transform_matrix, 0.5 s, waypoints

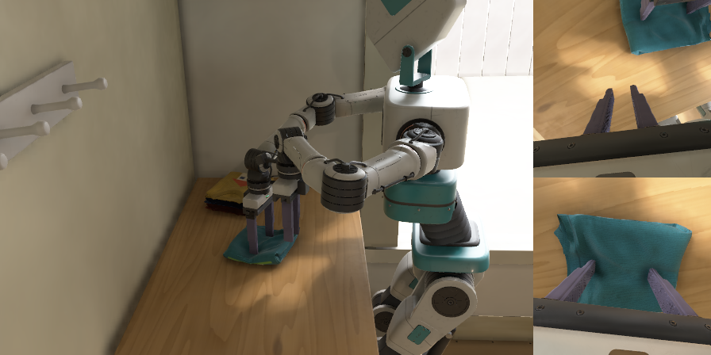R 482 108 20, 0 0 -100, 19 98 0, 100. L 359 259 142, 0 0 -100, -17 -99 0, 32. Base. Camera 81 1556 887, 23 -89 -40, -97 -24 -4
right matrix: -0.981 0.194 -0.001 0.482 0.194 0.981 0.005 0.108 0.002 0.004 -1.000 0.020; gripper: 0.100
left matrix: 0.986 -0.168 0.004 0.359 -0.168 -0.986 0.000 0.259 0.004 -0.001 -1.000 0.142; gripper: 0.032
base: 0.000 0.000 0.000

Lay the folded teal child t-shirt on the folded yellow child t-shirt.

right matrix: -0.986 0.164 0.032 0.486 0.165 0.986 0.021 0.101 -0.028 0.026 -0.999 0.055
left matrix: 0.991 -0.125 0.045 0.361 -0.126 -0.992 0.028 0.213 0.041 -0.034 -0.999 0.133; gripper: 0.056
